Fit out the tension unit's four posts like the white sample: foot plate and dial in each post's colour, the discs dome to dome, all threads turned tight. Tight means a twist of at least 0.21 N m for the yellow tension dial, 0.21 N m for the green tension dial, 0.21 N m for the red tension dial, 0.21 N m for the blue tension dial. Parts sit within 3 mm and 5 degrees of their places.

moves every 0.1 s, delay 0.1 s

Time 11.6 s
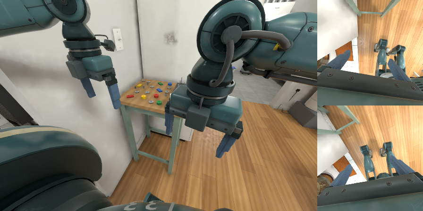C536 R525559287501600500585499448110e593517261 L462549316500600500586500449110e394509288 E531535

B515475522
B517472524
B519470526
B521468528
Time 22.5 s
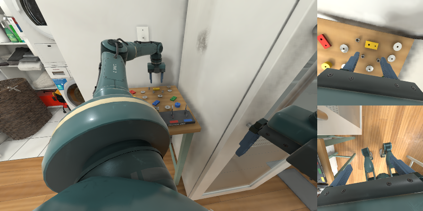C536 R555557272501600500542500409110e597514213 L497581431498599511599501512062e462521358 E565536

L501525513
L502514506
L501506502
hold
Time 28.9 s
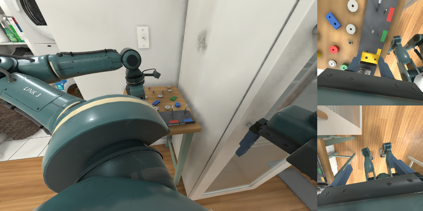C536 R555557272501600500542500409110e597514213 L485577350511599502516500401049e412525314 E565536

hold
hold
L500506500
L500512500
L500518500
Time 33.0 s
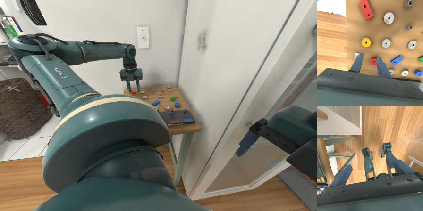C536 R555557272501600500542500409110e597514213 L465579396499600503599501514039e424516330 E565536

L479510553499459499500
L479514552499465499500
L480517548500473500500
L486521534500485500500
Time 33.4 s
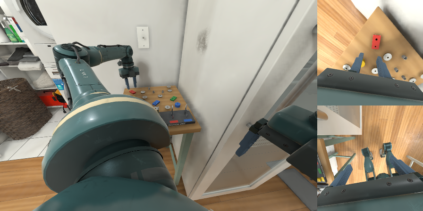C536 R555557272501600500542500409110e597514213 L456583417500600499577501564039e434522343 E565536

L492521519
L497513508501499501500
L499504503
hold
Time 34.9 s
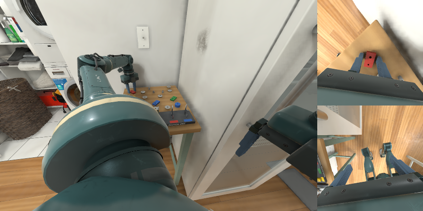C536 R555557272501600500542500409110e597514213 L453596425499600500572501570039e442531351 E565536

L499500500500500500492
hold
L500500500500500500492
L501500500500500500492
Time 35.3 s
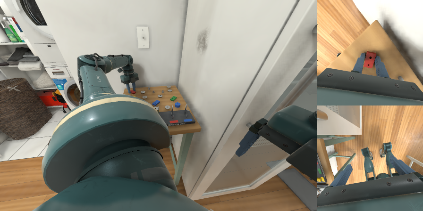C536 R555557272501600500542500409110e597514213 L453596425499600500572501570030e442531351 E565536

hold
L500500500500500500492
hold
L500500500500500500492
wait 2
L501490498
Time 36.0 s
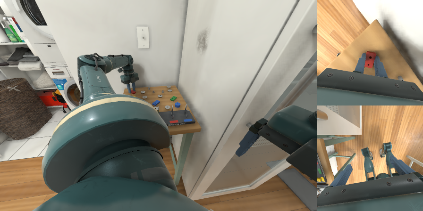C536 R555557272501600500542500409110e597514213 L453596425499600500572501570025e442531351 E565536

L504481495
L513475485500502500500
L524476475500505500500
L533480466500508499500
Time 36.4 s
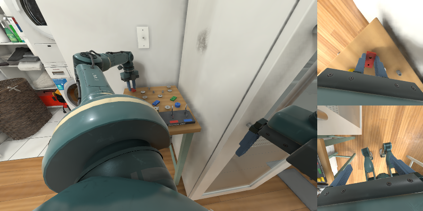C536 R555557272501600500542499409110e597514213 L455590422499600500572501569025e439528349 E565536

L536485462499510499500
L538489460499511500500
L538490460499512500500
L539490460499513499500
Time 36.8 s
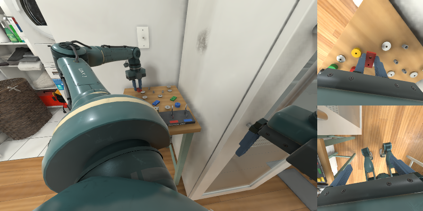C536 R555557272501600500542499409110e597514213 L470583408499600501581501559025e433521342 E565536

L538490460499513499500
L538491460500513500500
L538491460500514500500
L539491460499514499500
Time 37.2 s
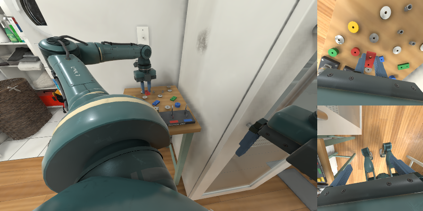C536 R555557272501600500542499409110e597514213 L486579391499600501590501543025e431518339 E565536

L538491461499513499500
L539491460499512500500e510510513
L538491460499511500500e514514517
L538494461499509500500
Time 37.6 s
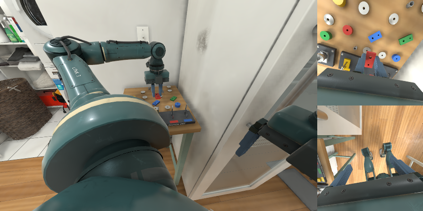C536 R555557272501600500542499409110e597514213 L502575374499600501597500525025e434519342 E565536

L536497462499507499500
L529502469
L521504479500501500500
L511503489
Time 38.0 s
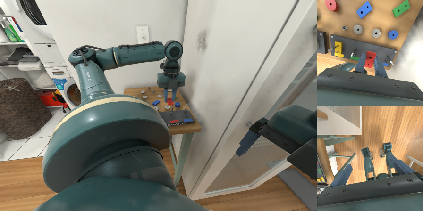C536 R555557272501600500542499409110e597514213 L516573359500600500599500515025e442527351 E565536

hold
hold
hold
hold
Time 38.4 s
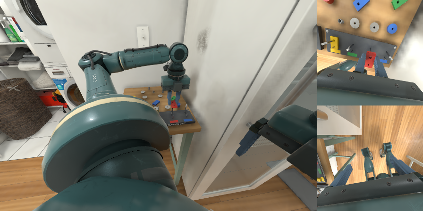C536 R555557272501600500542500409110e597514213 L519574356500600500599500515025e445530353 E565536

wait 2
L501502500
L501504499
L501505499
L500505500
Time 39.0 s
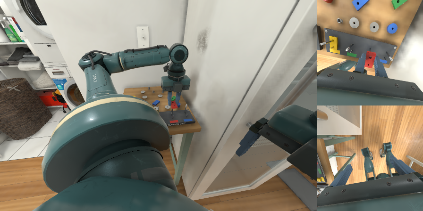C536 R555557272501600500542500409110e597514213 L519575356500600500599500515025e445530353 E565536

L500504500
L500504500
L500504500
L500504500
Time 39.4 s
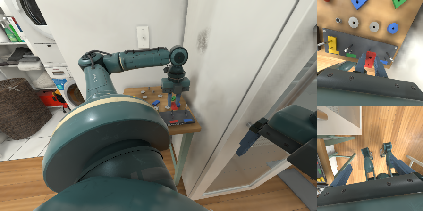C536 R555557272501600500542500409110e597514213 L519576356500600500599500515025e445530353 E565536

L500503500
hold
hold
hold
L500506500
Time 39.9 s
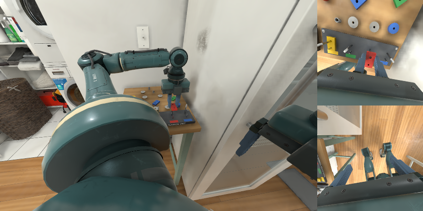C536 R555557272501600500542500409110e597514213 L519577356500600500599500515025e444529353 E565536

L500512500
L500518500
L500519500
L500522500
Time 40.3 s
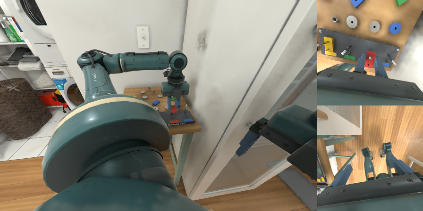C536 R555557272501600500542500409110e597514213 L519581356500600501599500515025e444529352 E565536

L500523500
L500508500
hold
hold
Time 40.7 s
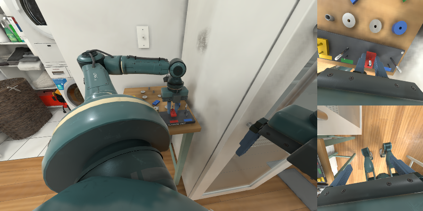C536 R555557272501600500542500409110e597514213 L519587356500600500599500515025e444528352 E565536

hold
L500499500
hold
L500502500
L500507500
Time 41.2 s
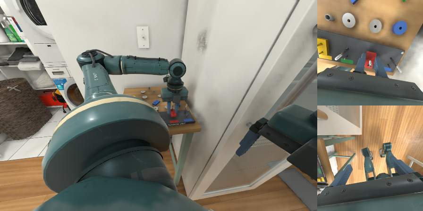C536 R555557272501600500542500409110e597514213 L519587356500600500599500515025e444528352 E565536

L500511500
L500511500
L500507500
hold
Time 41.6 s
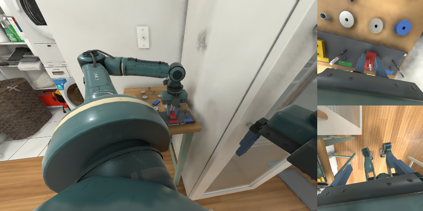C536 R555557272501600500542500409110e597514213 L519591356500600500599500515025e444528353 E565536

hold
L500500500
hold
L500500500500501500512
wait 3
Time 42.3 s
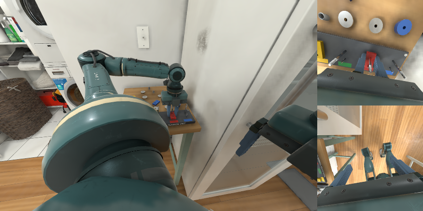C536 R555557272501600500542500409110e597514213 L519592356500600500599500514025e444528353 E565536

hold
hold
hold
hold
L500489500
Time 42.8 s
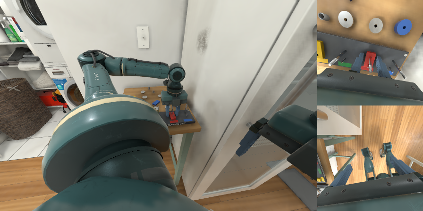C536 R555557272501600500542500409110e597514213 L519592356500600500599500514037e444528353 E565536

L500477500
L500464501500505500500
L500459503500510500503
L502467514500514500500
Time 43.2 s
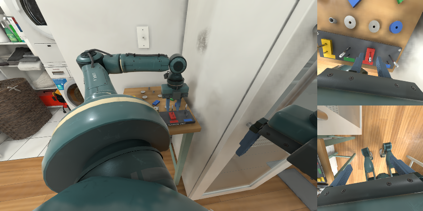C536 R555557272501600500542500409110e597514213 L519581356500600500600500510039e444528352 E565536

L504481526499516500500
L505496534499517500500
L506505537500518500500
L506510538501520501500
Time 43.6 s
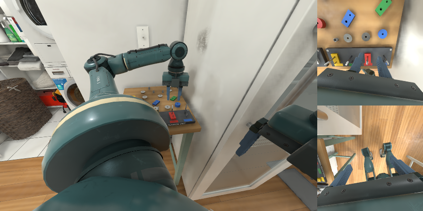C536 R555557272501600500542500409110e597514213 L521574367500600499599500487040e447533355 E565536

L506511539501520500500
L506512540501520500500
L506514541501519500500
L507519544500518500500e525526508
